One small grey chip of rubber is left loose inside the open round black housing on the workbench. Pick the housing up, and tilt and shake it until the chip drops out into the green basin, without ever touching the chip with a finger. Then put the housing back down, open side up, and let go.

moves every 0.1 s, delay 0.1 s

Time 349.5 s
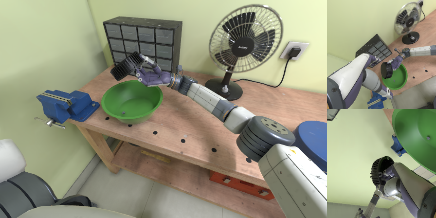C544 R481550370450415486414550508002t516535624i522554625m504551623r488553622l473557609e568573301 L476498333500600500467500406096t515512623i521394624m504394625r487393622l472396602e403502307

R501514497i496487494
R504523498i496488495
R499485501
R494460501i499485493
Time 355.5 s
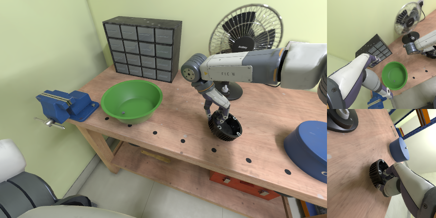C544 R552598342495597474600503491001t515538623i521555626m504553624r488556622l473557609e579524297 L476498333500600500467500406096t515512623i521394624m504394625r487393622l472396602e403502306

R500515500
R500511500t499527488i499483493r500495498
R500506500
R500503500
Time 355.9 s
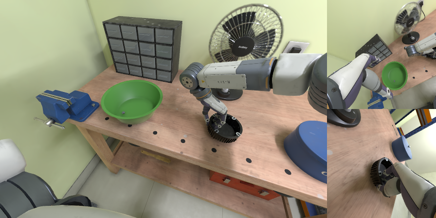C544 R552605341496596474600501491002t515536624i520555625m504551624r488553621l473557609e578527298 L476498333500600500467500406096t515512623i521394624m504394625r487393622l472396602e403502306

Rt499528487i500482492
hold
hold
hold
Rt499521492i500487495m500497499r501498499
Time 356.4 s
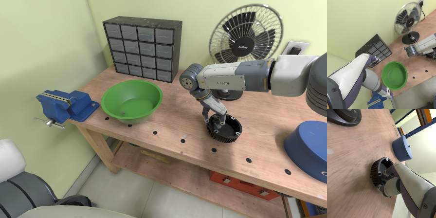C544 R552606342496596474600501491002t515536624i520554625m504551624r487553621l473556608e578528299 L476498333500600500467500406096t515512623i521394624m504394625r487393622l472396602e403502307

Rt499508498i500496499m500499500r500499500l499500500
Rt500499500i500501500m500501500r500501500l500501500
Rt500497500i499503500m500503500r500503500l500503500
Rt500496499i500506500m500506500r500504500l500504500
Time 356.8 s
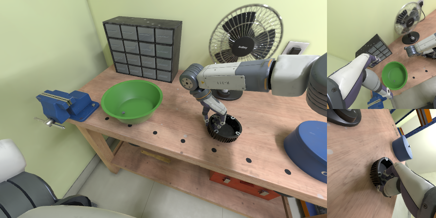C544 R552606342496596474600501491005t516534625i520555626m504552624r487554621l473556608e578528299 L476498333500600500467500406096t515512623i521394624m504394625r487393622l472396602e403502307

Rt500489499i500510499m500515501r499516500l499510501
Rt500492500i501512500r500513500l499516501
Ri501508500m500510501l500515501
Rt500500501l500512500
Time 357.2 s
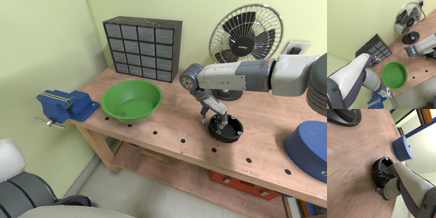C544 R552606342496596474600501491026t515525624i520567625m504566625r487567621l473569609e579528299 L476498333500600500467500406096t515512623i521394624m504394625r487393622l472396602e403502307

Rl500501500
R500499500t500498500i500502500m500503500r500503501l499500500
R500496500l500498500
R500490500t500496500i500505500m500505500r500505500l500502500
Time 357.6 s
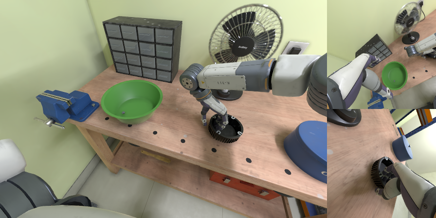C544 R552606342496597474600502491030t515524624i521569625m504569625r487570622l472574609e579528299 L476498333500600500467500406096t515512623i521394624m504394625r487393622l472396602e403502307

R500480500t500497500
R500471500t500495500i500505500m500505500r500505500l500504500
R499464500l500503500
R497460500t500495500i500504500m500505500r500505500l500505500e496477492
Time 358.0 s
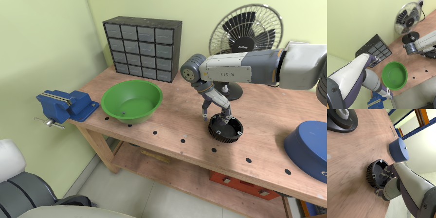C544 R552596342496597474600502491040t515520624i521575626m504575625r487575622l473577609e579523297 L476498333500600500467500406096t515512623i521394624m504394625r487393622l472396602e403502307

R493460501i500503500
R490464501t500495500i500505500m500505500r500505500l500505500
R490474501m500503500r500503500
R491484502e495499501
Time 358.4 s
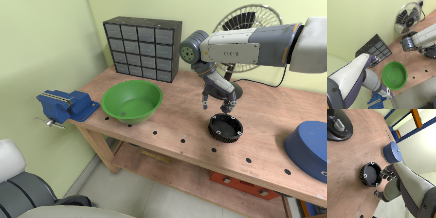C544 R549580342496597474600502491050t515514624i521579626m504580625r487580622l473582609e577515294 L476499333500600500467500406096t515512623i521394624m504394625r487393622l472396602e403502307

R495494501
hold
R500501500
hold
hold
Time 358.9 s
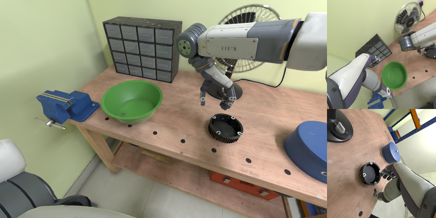C544 R547577342496597474600502491053t515513624i521581626m504581625r487581622l473583609e575515295 L476499333500600500467500406096t515512623i521394624m504394625r487393622l472396602e403502307

hold
hold
R501500501
hold
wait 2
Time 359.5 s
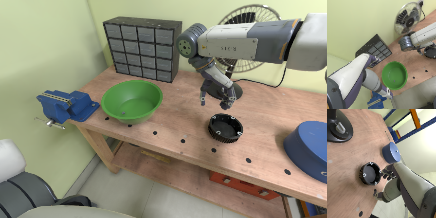C544 R547577342496597474600502491053t515513624i521581626m504581625r487581622l473583609e575515295 L476499333500600500467500406096t515512623i521394624m504394625r487393622l472396602e403502307

hold
hold
hold
hold
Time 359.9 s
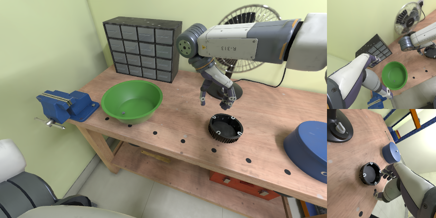C544 R547577342496597474600502491053t515513624i521581626m504581625r487581622l473583609e575515295 L476499333500600500467500406096t515512623i521394624m504394625r487393622l472396602e403502307

hold
hold
hold
hold
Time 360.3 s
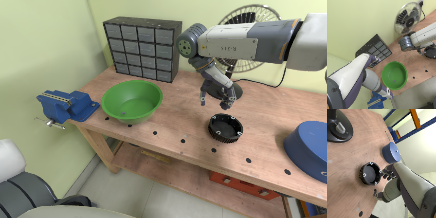C544 R547577342496597474600502491053t515513624i521581626m504581625r487581622l473583609e575515295 L476499333500600500467500406096t515512623i521394624m504394625r487393622l472396602e403502307

done
